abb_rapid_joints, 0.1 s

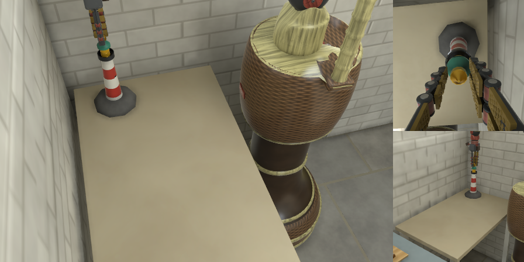R joints 12 27 16 85 0 52 167, 660 -129 304, 0 0 -100, 3 -100 0, 34. Torso joints 321. Camera 575 983 1086, -13 -64 -76, -98 20 1
MoveAbsJ [11.7,27.0,15.7,85.2,0.1,51.7,166.6], vmax, fine, tool0;
g_MoveTo 34.1;
Set_torso [321.2];

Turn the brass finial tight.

MoveAbsJ [11.8,26.8,15.7,85.4,0.1,51.7,165.8], vmax, fine, tool0;
